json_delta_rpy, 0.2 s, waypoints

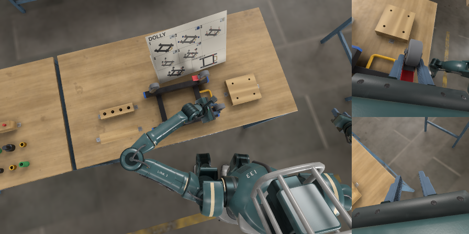R 393 -421 1060, 64 -25 -73, -36 -93 0, 38. L 414 150 1015, 23 -67 -71, -94 -33 0, 30. Base. Camera 196 344 1990, 17 0 -98, 2 -100 0

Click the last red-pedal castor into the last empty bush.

{"right": {"position": {"x": 0.2, "y": 0.0, "z": 0.1}}, "left": {"position": {"x": -13.6, "y": 15.0, "z": -3.0}, "rotation": {"roll": 0.0, "pitch": 0.5, "yaw": -4.0}, "grip": 0.00}, "base": {"forward": 0.0, "left": 0.1, "turn_left": 0.0}}
